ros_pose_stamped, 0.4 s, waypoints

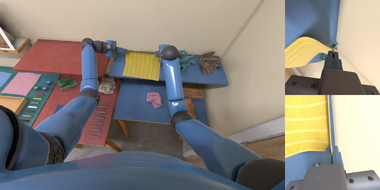R 735 -41 1227, 76 13 -64, 63 11 77, 6. L 739 191 1224, 42 -80 -43, 59 -12 80, 2. Base. Camera 100 8 1754, 51 6 -86, 11 -99 0
right_pose: {position: {x: 0.7348, y: -0.0409, z: 1.2272}, orientation: {x: 0.584, y: 0.691, z: 0.326, w: 0.274}}
right_gripper: {position: 0.0061}
left_pose: {position: {x: 0.7390, y: 0.1906, z: 1.2244}, orientation: {x: 0.749, y: 0.395, z: -0.002, w: 0.532}}
left_gripper: {position: 0.0019}
base: {forward: 0.0000, left: 0.0000, turn_left: 0.000}

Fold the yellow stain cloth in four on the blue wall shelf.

right_pose: {position: {x: 0.6942, y: -0.0379, z: 1.2301}, orientation: {x: 0.607, y: 0.666, z: 0.321, w: 0.291}}
right_gripper: {position: 0.0046}
left_pose: {position: {x: 0.7073, y: 0.1912, z: 1.2291}, orientation: {x: 0.830, y: 0.302, z: 0.044, w: 0.468}}
left_gripper: {position: 0.0000}
base: {forward: -0.0001, left: 0.0000, turn_left: 0.000}
